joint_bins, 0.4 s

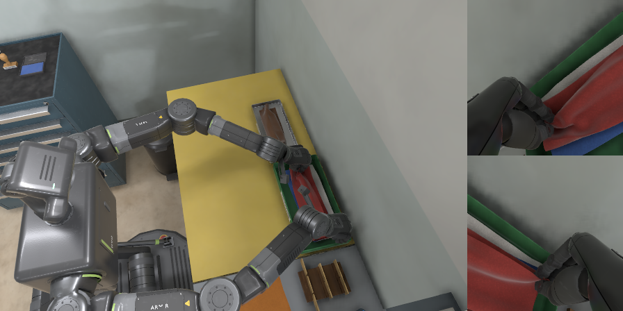R joints 94 12 -90 41 -114 56 -142, 751 -123 52, 0 0 -100, 100 -1 0, 0, tips 14 40 124, 23 48 125, 4 47 125, -13 46 122, -28 49 109. L joints 92 17 -92 56 55 -57 49, 730 121 36, 7 7 -99, -100 1 -7, 0, tips 12 -42 124, 22 -52 126, 4 -48 125, -12 -47 122, -28 -49 109. Torso joints 211. Base. Camera 431 -357 1037, 7 51 -86, 97 -23 -6

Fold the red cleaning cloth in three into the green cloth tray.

128 128 128 128 128 128 128 0 128 117 131 129 139 131 128 136 129 128 138 129 127 135 128 129 121 127 117 131 124 120 0 127 143 132 129 114 131 127 117 129 127 118 129 126 119 129 128 128 128 128
